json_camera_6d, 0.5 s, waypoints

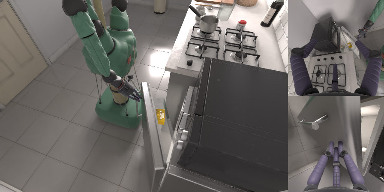R -32 18 1004, 64 51 57, 74 -60 -30, 13. L 198 -621 787, -10 97 -24, -99 -8 7, 102. Camera 1613, -1 -62 -79
{"right": {"position": [-0.032, 0.018, 1.004], "rotation": [-0.196, -0.616, 0.763, 0.741, -0.602, -0.296], "gripper": 0.013}, "left": {"position": [0.198, -0.621, 0.787], "rotation": [-0.052, -0.245, -0.968, -0.994, -0.080, 0.074], "gripper": 0.102}}

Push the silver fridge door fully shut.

{"right": {"position": [0.108, 0.008, 1.009], "rotation": [-0.184, -0.616, 0.766, 0.739, -0.601, -0.306], "gripper": 0.014}, "left": {"position": [0.198, -0.621, 0.788], "rotation": [-0.053, -0.246, -0.968, -0.994, -0.081, 0.074], "gripper": 0.102}}
